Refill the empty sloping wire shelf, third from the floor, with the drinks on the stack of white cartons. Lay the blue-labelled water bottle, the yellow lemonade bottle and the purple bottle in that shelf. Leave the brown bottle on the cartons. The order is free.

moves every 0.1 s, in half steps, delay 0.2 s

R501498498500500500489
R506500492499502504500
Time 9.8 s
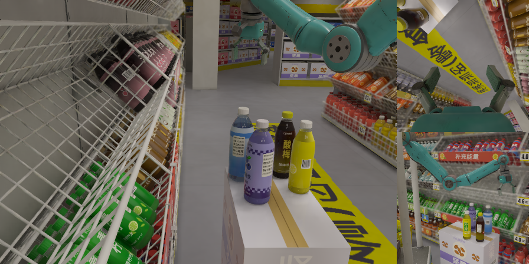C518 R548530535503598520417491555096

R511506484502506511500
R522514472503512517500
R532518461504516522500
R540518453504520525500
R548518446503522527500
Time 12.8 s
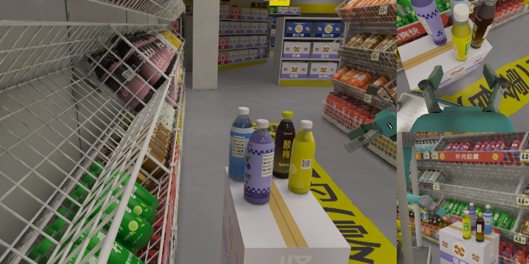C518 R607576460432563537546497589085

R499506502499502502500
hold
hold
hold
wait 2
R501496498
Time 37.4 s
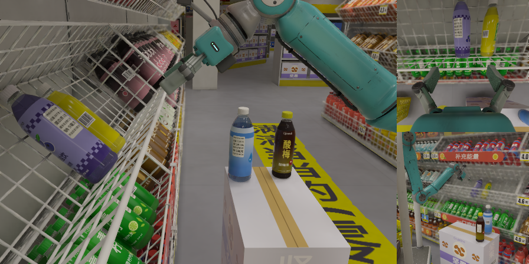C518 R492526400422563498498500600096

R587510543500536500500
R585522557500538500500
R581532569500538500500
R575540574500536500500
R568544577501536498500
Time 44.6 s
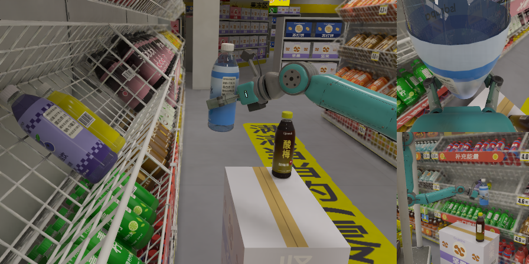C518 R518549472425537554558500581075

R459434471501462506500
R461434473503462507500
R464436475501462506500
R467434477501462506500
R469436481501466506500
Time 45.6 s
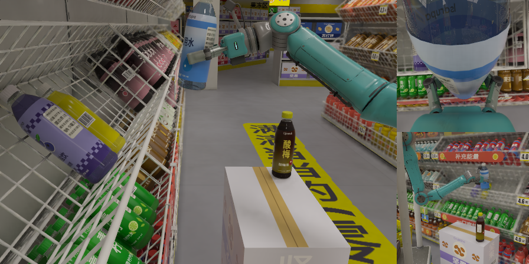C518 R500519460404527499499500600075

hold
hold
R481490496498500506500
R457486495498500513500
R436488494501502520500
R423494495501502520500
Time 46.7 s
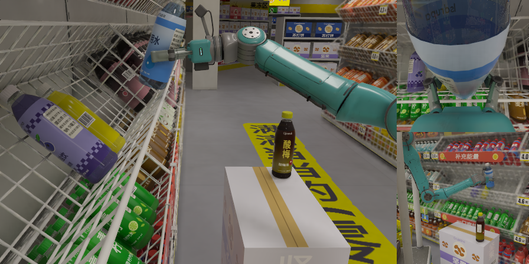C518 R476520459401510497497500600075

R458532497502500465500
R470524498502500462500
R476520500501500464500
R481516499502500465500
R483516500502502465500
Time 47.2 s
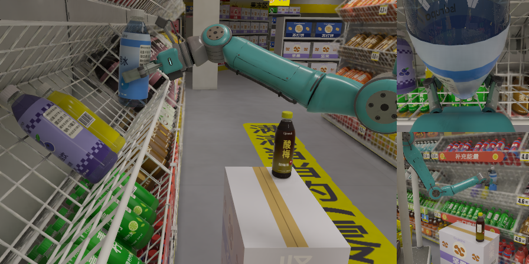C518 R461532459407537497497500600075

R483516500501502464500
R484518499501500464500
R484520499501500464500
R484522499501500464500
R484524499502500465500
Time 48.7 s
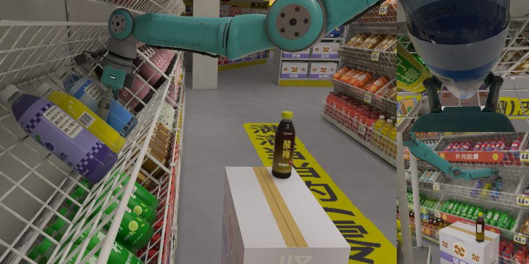C518 R444558458470595499498500600075

hold
hold
hold
hold
hold
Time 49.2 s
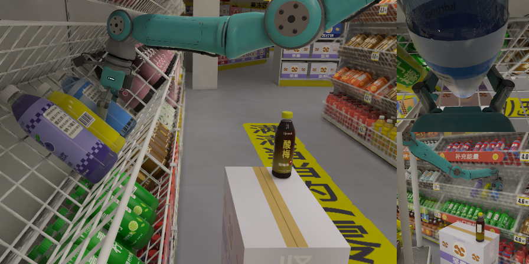C518 R444558458470595499498500600096

hold
hold
R503496500
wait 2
R512484501501500506500
R522470500501500513500
R536458501500500522500
R546446500498500530500
R558444501498500535500
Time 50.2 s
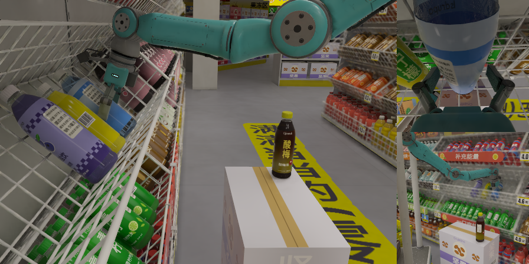C518 R446555459466594500498500600096

R563446500498500538500
R572446499498498538500
R580442500498498535500
R587438502499500529500
R588438500498500523500
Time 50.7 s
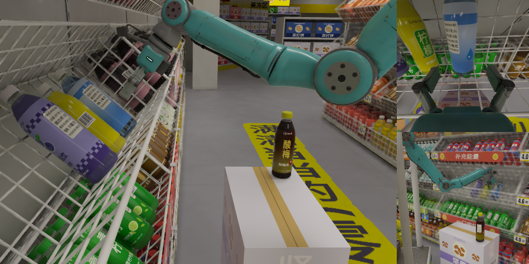C518 R461541459438579499498500600096

R592448501499500519500
R599458501499498516500
R604468502498498513500
R605474503499500509500
R601476502
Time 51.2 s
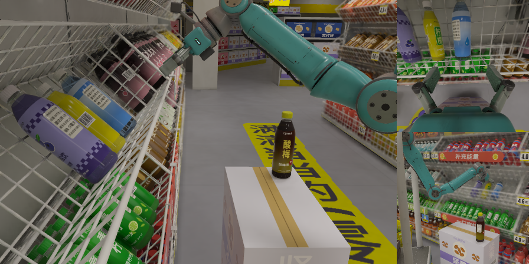C518 R486527460423564499498500600096

R593478499
R576482499
R556486500500498497500
R530492499
hold
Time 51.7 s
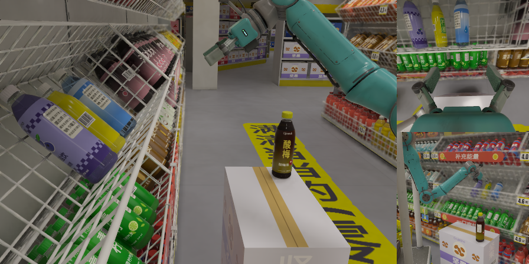C518 R511521460421561499498500600096

hold
hold
hold
hold
R503498500
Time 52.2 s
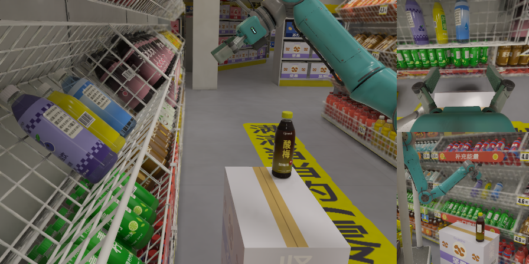C518 R515520460421562498498500600096

hold
hold
hold
hold
hold
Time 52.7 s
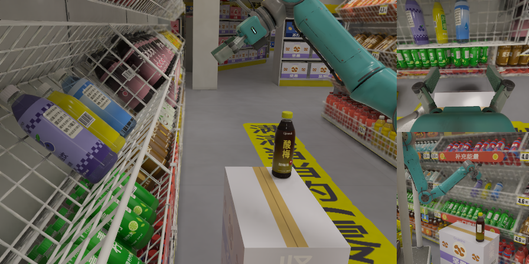C518 R515520460421562498498500600096

done
